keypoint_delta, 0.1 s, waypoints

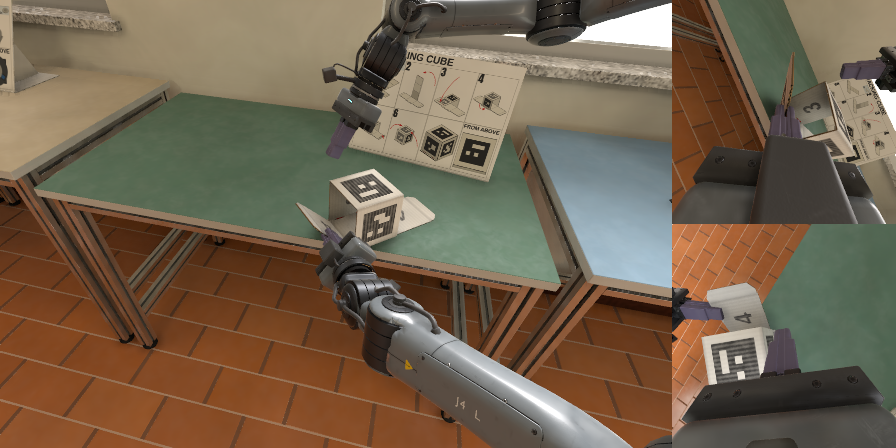R 11 377 675, -44 87 -24, -49 0 87, 0. L 7 472 506, -28 24 93, 63 -68 37, 2. Base. Camera 535, 2 65 76, 100 -4 0

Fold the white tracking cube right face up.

R500500500503499496499499504 L466484530561517501559505511 B500500500
